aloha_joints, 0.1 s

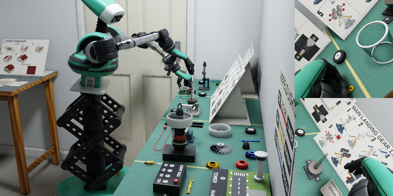R joints -47 107 68 124 82 -64 39, 479 -224 214, -1 0 -100, 97 26 -1, 96, tips 15 -12 123, 21 106 124, 4 106 125, -13 107 122, -28 104 102. L joints 92 48 -101 111 45 -57 58, 533 116 21, 3 9 -99, -95 32 0, 0, tips 17 -40 106, 19 -51 108, 7 -44 68, -10 -41 61, -21 -40 55. Torso joints 229. Base. Camera 381 -1990 617, -4 96 -29, 100 3 -2
[1.605, 0.838, -1.767, 1.930, 0.786, -1.001, 1.009, 0.00, 0.017, -0.040, 0.106, 0.019, -0.051, 0.108, 0.007, -0.044, 0.068, -0.010, -0.041, 0.061, -0.021, -0.040, 0.055, -0.821, 1.861, 1.183, 2.161, 1.438, -1.122, 0.673, 1.00, 0.015, -0.012, 0.123, 0.021, 0.106, 0.124, 0.004, 0.106, 0.125, -0.013, 0.107, 0.122, -0.028, 0.104, 0.102, 0.229, 0.000, 0.000, 0.000]

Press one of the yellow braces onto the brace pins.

[1.576, 0.830, -1.773, 1.916, 0.749, -0.984, 1.030, 0.00, 0.017, -0.041, 0.105, 0.020, -0.048, 0.106, 0.006, -0.043, 0.069, -0.010, -0.041, 0.060, -0.020, -0.040, 0.056, -0.820, 1.860, 1.183, 2.162, 1.438, -1.122, 0.672, 1.00, 0.015, -0.012, 0.123, 0.021, 0.106, 0.124, 0.004, 0.106, 0.125, -0.013, 0.107, 0.122, -0.028, 0.104, 0.102, 0.229, 0.000, 0.000, 0.000]
